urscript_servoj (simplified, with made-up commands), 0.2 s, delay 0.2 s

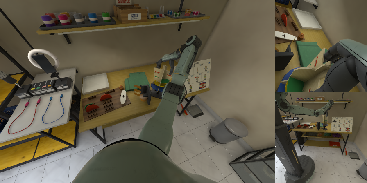R joints 40 71 51 41 -113 -67, 690 -354 1099, 1 0 -100, 69 72 0, 88, tips 26 3 149, 25 111 150, 5 110 150, -16 111 146. Torso joints 564. Base. Head -11 48. Camera 108 -15 1543, 66 -13 -74, -19 -98 0
servoj([0.7030, 1.2315, 0.8962, 0.7154, -1.9704, -1.1721])
rq_move(59)
set_thumb([0.026, 0.003, 0.149])
set_index([0.025, 0.111, 0.150])
set_middle([0.005, 0.110, 0.150])
set_ring([-0.016, 0.111, 0.146])
set_torso([0.564])
set_base([0.000, 0.000, 0.0000])
set_head([-0.1909, 0.8352])

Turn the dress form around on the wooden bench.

servoj([0.7060, 1.1919, 1.0197, 0.6983, -1.9633, -1.0211])
rq_move(60)
set_thumb([0.019, 0.003, 0.149])
set_index([0.027, 0.109, 0.150])
set_base([0.000, 0.000, 0.0003])
